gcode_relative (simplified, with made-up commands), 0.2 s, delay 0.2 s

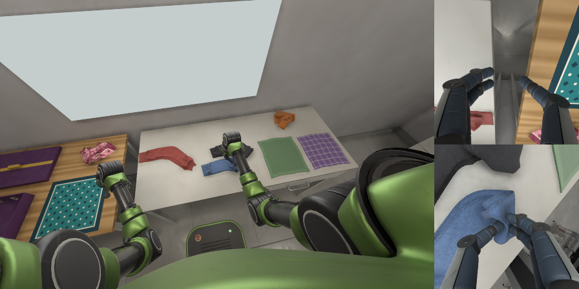R 487 -201 855, -28 -38 -88, -52 -71 47, 1, tips 0 -12 146, 12 6 147, -12 6 148. L 440 455 882, 0 0 -100, 3 100 0, 42, tips 0 30 145, 12 -29 147, -12 -29 147. Base. Head -11 57. Camera 102 -12 1701, 53 -10 -84, -19 -98 0

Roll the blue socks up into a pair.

T1 G91 G1 X3.0 Y5.9 Z-6.0 A-1.6 B1.2 C2.2 S0.0
T2 G91 G1 X0.0 Y0.0 Z0.0 A0.0 B0.0 C0.0 S42.3
